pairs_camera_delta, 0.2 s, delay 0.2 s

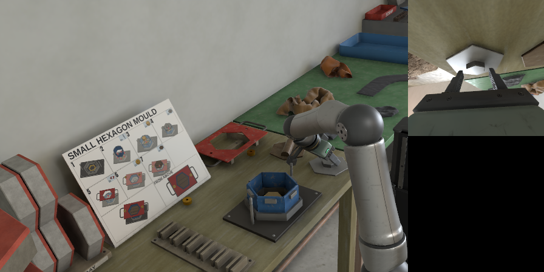R 413 74 1542, 61 45 65, -57 -33 76, 60. Base. Camera 1660, -11 -88 -46

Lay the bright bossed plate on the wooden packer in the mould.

position x=+2 y=+9 z=+5 rotation rx=+0.0 ry=+0.0 rz=+0.1
